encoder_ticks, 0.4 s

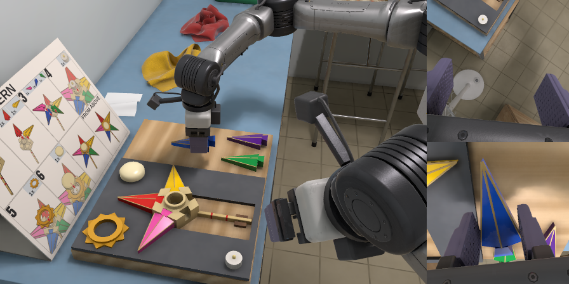R joints 83 34 -91 94 -96 86 60, 553 -151 96, 0 -1 -100, 1 -100 1, 43. L joints 80 75 -49 123 -60 85 -22, 391 290 348, 14 -56 -82, -97 -25 0, 94. Torso joints 298. Base. Camera 500 608 713, 2 -77 -63, -100 -3 0
2995,2431,1013,3118,952,3028,2733,43,2954,2898,1489,3446,1361,3015,1797,94,298,0,0,2048

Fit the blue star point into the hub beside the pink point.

3006,2355,996,3099,938,3033,2421,33,2954,2899,1489,3446,1361,3015,1797,94,298,0,0,2048
